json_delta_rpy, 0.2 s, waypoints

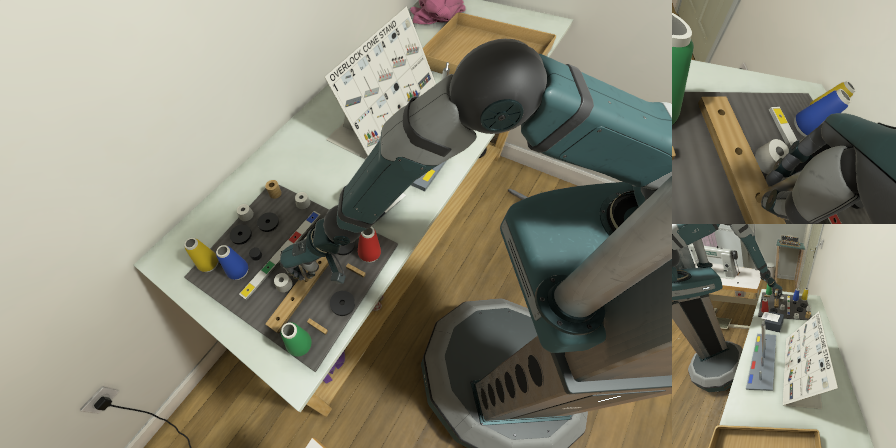R 142 613 863, 0 1 -100, 15 99 1, 5, tips 15 34 124, 21 54 126, 4 55 125. Base. Camera -231 465 1636, 55 7 -83, -5 -99 -11

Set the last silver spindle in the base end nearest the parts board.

{"arm": {"position": {"x": 6.6, "y": -7.0, "z": 30.5}, "rotation": {"roll": 0.0, "pitch": 0.0, "yaw": -0.8}, "grip": 0.00, "thumb": {"thumb_x": 0.5, "thumb_y": 4.7, "thumb_z": -1.2}, "index": {"index_x": -0.5, "index_y": -3.7, "index_z": -1.6}, "middle": {"middle_x": 0.1, "middle_y": -1.5, "middle_z": -0.7}}, "base": {"forward": 0.2, "left": 0.0, "turn_left": 0.0}}
